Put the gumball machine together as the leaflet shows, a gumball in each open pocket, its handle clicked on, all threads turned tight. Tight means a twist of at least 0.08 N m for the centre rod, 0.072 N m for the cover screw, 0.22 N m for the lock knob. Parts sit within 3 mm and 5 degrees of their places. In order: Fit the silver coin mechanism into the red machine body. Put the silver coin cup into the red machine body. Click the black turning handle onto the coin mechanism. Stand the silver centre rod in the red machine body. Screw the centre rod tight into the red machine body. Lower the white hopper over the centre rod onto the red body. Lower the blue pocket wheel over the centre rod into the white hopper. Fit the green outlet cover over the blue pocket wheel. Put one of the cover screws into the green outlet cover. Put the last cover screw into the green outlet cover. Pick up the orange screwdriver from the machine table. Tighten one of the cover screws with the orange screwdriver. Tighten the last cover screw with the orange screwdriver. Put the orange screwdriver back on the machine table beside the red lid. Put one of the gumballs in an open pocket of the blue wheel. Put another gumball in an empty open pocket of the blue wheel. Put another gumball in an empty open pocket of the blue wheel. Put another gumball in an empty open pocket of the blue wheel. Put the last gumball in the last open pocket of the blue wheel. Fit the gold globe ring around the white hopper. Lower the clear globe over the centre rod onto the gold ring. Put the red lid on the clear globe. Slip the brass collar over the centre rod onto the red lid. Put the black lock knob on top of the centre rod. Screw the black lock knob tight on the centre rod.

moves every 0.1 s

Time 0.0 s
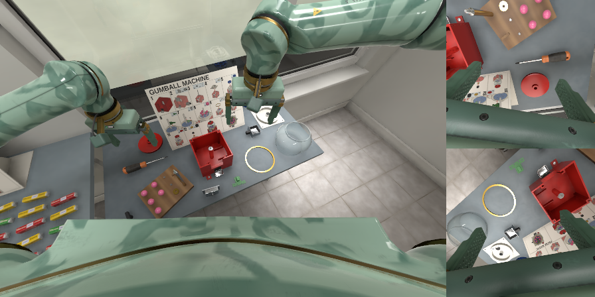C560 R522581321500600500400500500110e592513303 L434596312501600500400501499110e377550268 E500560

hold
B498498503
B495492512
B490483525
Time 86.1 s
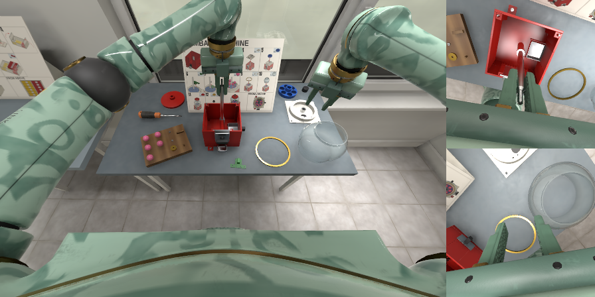C560 R579583340511598518587500450040e624540279 L502579352501600500600499501012e447540307 E500560

L502498498499526500500
L502498498499524500500
L502498498500516500500
hold
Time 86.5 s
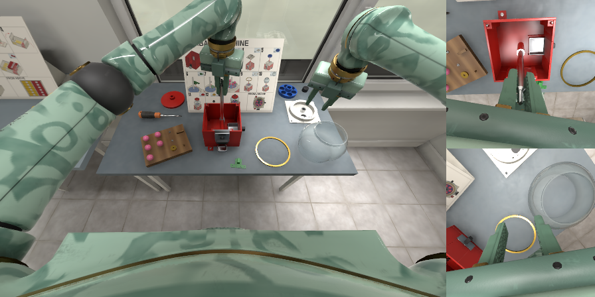C560 R579583340511598518587500450040e624540279 L502579352501600500596499473012e448541306 E500560

hold
hold
L501497498500510500500
L502497498500520500500
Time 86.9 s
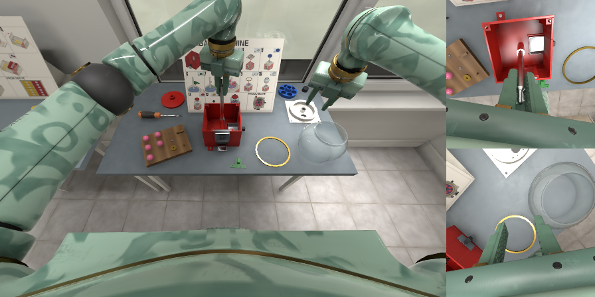C560 R579583340511598518587500450040e624540279 L502579352501600500593499464012e448542306 E500560

L502497498500526500500
L502497498500526500500
L501497498500526500500
L501497498500524500500
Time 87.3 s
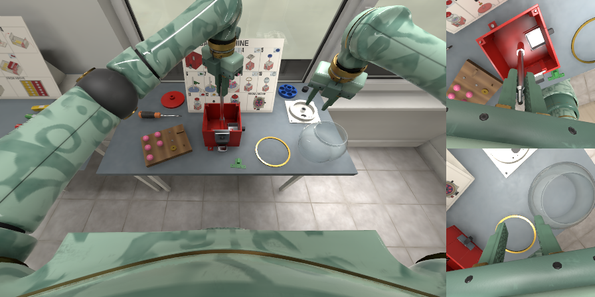C560 R579583340511598518587500450040e624540279 L503579351501600500574499433012e449544306 E500560

L501497498500516500500
hold
hold
L501497499500500500500
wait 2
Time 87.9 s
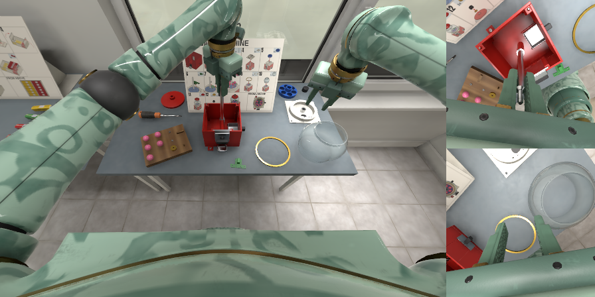C560 R579583340511598518587500450040e624540279 L503579351501600500567499426012e450545306 E500560

L501497499500512500500
L501497499500525500500
L501497498500530500500
L501497498500529500500
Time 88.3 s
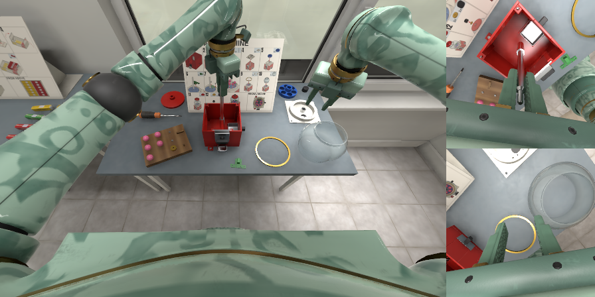C560 R579583340511598518587500450040e624540279 L503579351501600500544499410012e451546305 E500560

L501497499500519500500
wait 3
L500499499
hold
hold
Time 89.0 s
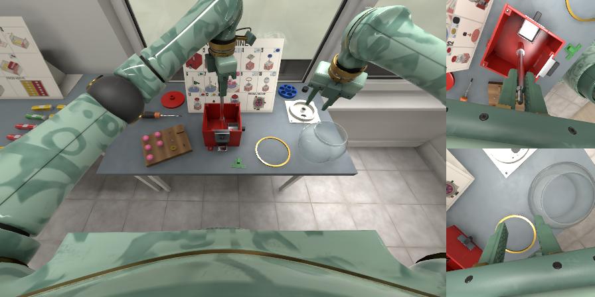C560 R579583340511598518587500450040e624540279 L503579351501600500528499404012e451547305 E500560

hold
L500499499500500500524
hold
hold
hold
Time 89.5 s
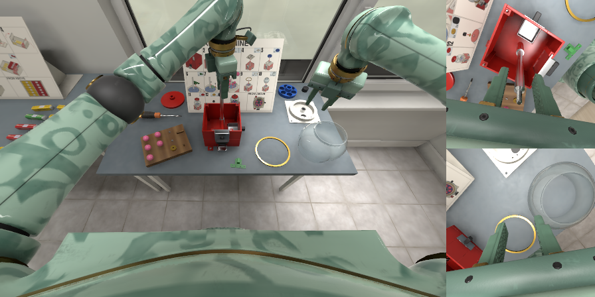C560 R579583340511598518587500450040e624540279 L503579351501600500528499404036e451547305 E500560

L500496500
L500485499
L500476499
L500472499e497475504
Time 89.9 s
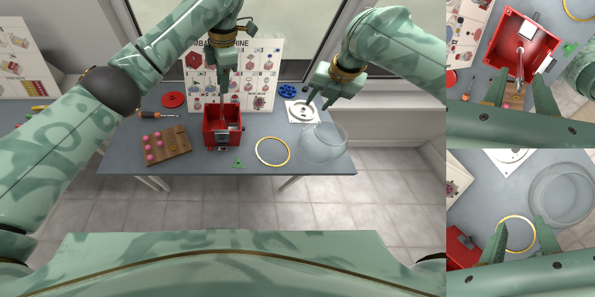C560 R579583340511598518587500450040e624540279 L503572351501600500528500404036e451543306 E500560

L499471500e497472504
L498471500500499500500e497473502
L490474498501493500504
L471485495503481499500e460484502
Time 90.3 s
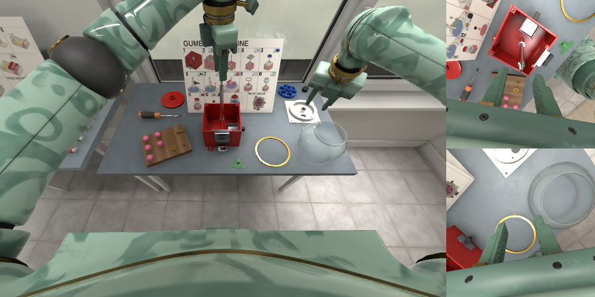C560 R579584340510598518587500450040e623540279 L500561351501600501535501406040e448532307 E500560

L453498492504470498500e438492499
L444508490504463498500
L443513490504461498500
L444517490504461498500
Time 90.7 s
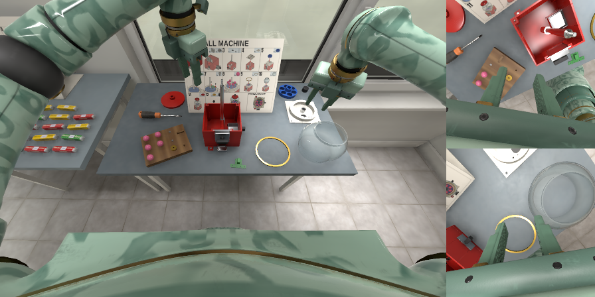C560 R579583340510598518587500450040e624540279 L478564348501600509577505436040e423531305 E500560

L444518491504461498500
L444519491504461498500
L443519490504461498500e453510474
L443520490504461498500e457512472
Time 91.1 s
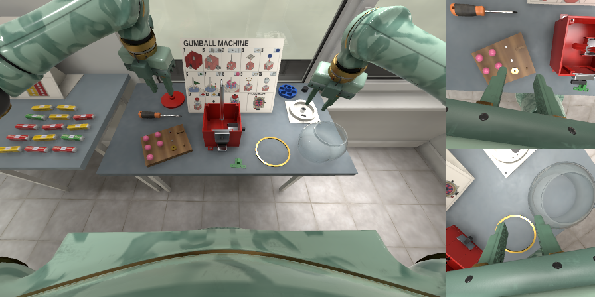C560 R579583340510598518587500450040e624540279 L454572344498599515599504488040e401534295 E500560

L445519491504462498500e462509471
L445519491504462498500
L449517491504465499500
L459513492503472499500
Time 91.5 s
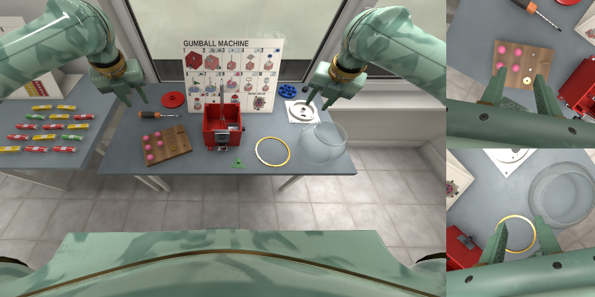C560 R579583340511598518587500450040e624540279 L433580341492598518592500539040e386537283 E500560

L474508495502481500500
L488504498
L497501499500498500500
hold
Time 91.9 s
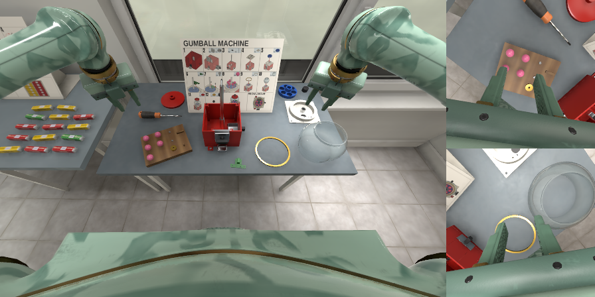C560 R579583340511598518587500450040e624540279 L428582340490598518587499550040e383537279 E500560

hold
hold
B503498500
L500499500 B507495500
B511491500
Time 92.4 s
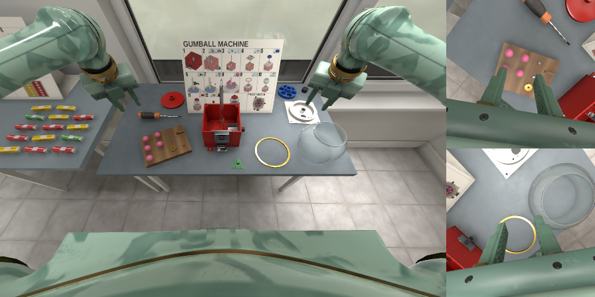C560 R579583340511598518587500450040e624540280 L428582340491598518587499550040e383537279 E500560

B514489500
B517486500
B520484500
B522482500
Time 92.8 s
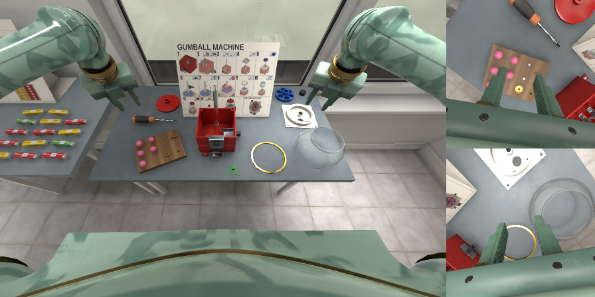C560 R579583340511598518587500450040e624540280 L428582340491598518587499550040e383537279 E500560

B524481500
B524481500
B524481500
B524481500
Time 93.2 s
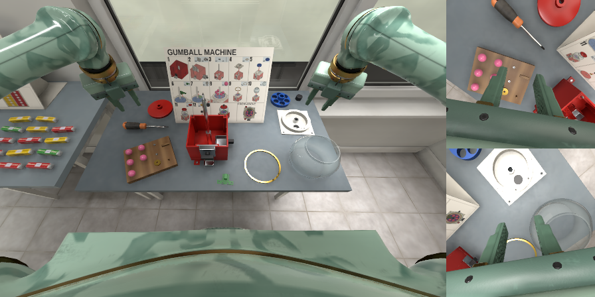C560 R579583340511598518587500450040e624540279 L428582340491598518587499550040e383537279 E500560

B523482501
B521484500
B518485500
B515488500
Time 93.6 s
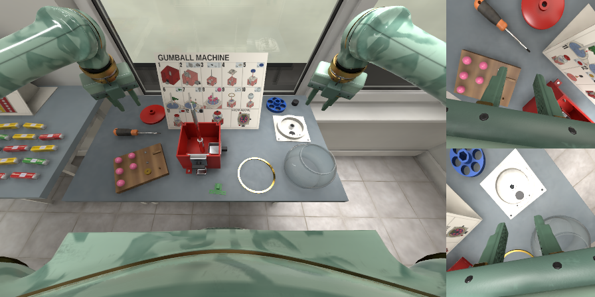C560 R579583340511598518587500450040e624540279 L428582340491598518587499550040e383537279 E500560

B511491500
B508494500
hold
hold
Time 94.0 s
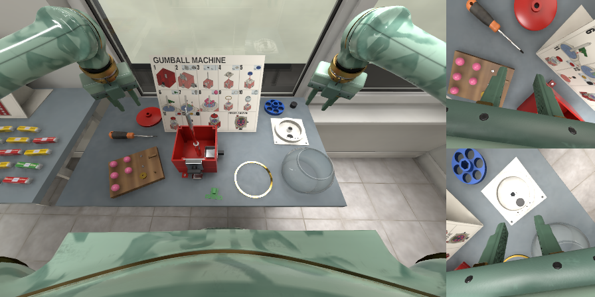C560 R579584340510598518587500450040e623540279 L428582340490598518587499550040e383537279 E500560

hold
hold
hold
R500510504504504496500 L490500499
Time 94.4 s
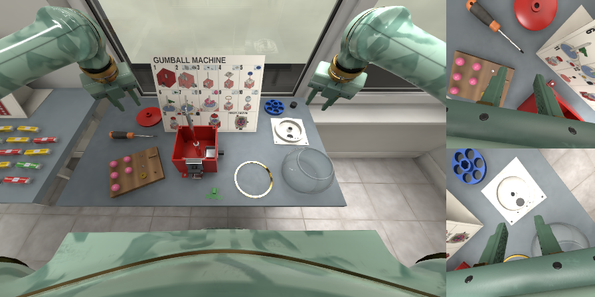C560 R579583340511598518587500450040e624540279 L428582340491598518587499550040e383537279 E500560

R501521508508509492500 L479500499
R501533512512514488500 L469501499
R502541515515518485500 L465501499
R502545516516519484500 L470500498
